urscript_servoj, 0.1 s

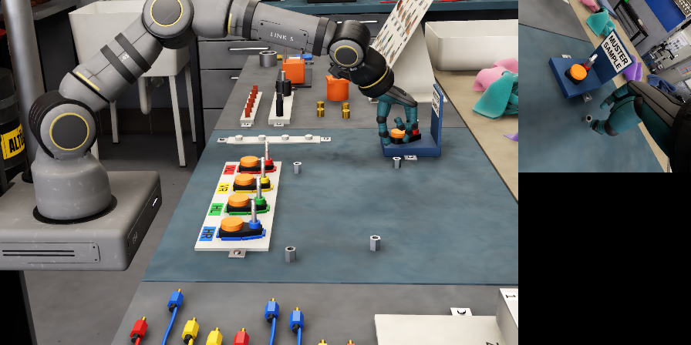R joints -31 46 -40 68 54 46 -43, 648 122 58, 0 0 -100, 92 40 0, 15, tips 13 20 104, 13 59 105, 6 37 62. Torso joints 470. Base. Camera 504 -1091 469, -9 93 -37, 100 8 -4
servoj([-0.5445, 0.8059, -0.7056, 1.1794, 0.9439, 0.8027, -0.7567])
rq_move(207)
set_thumb([0.013, 0.020, 0.104])
set_index([0.013, 0.059, 0.105])
set_middle([0.006, 0.037, 0.062])
set_torso([0.470])
set_base([0.000, 0.000, 0.0000])

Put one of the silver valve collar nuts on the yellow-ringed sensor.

servoj([-0.5441, 0.8104, -0.6959, 1.1929, 0.9535, 0.7800, -0.7693])
set_middle([0.006, 0.037, 0.063])
